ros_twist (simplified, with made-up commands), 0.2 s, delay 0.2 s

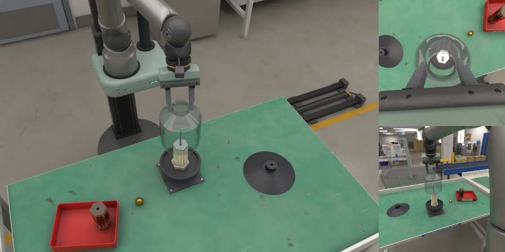R 599 48 360, 30 -8 -95, -26 -96 0, 53. Camera 1243 -228 1087, -59 28 -76, 41 91 2

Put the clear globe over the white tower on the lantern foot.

twist: {linear: {x: -0.001, y: 0.003, z: -0.206}, angular: {x: 0.00, y: 0.00, z: 0.00}}
gripper: {position: 0.015}
